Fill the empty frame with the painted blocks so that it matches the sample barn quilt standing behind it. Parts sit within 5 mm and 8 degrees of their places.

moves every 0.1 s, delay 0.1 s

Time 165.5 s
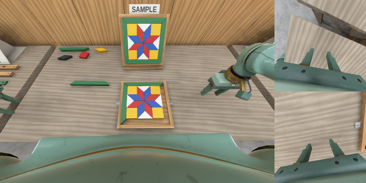C561 R588607306500600499400500502060e634553251 L352609289500600500484500599043e361533220

B492514472
B489519462
B487524453
L500499499 B485528444
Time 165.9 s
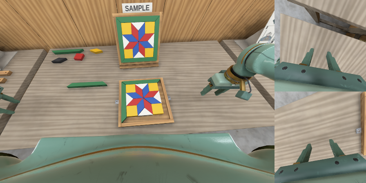C561 R588607306500600499400500502060e634553251 L352609289500600500484500599043e361533221

B483531437
B481535430
B480538425
B479540421
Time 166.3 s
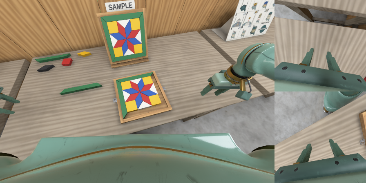C561 R588607306500600499400500502060e635553251 L352609289500600500484500599043e361533221

B478541418
B478542417
B478543417
B478542417
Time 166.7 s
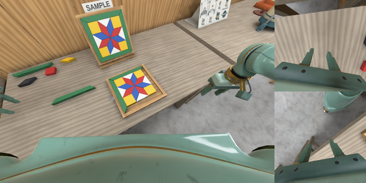C561 R588607306500600499400500502060e634553251 L352609289500600500483500599043e361533221

B478541419
B479539423
B480537428
B482534433
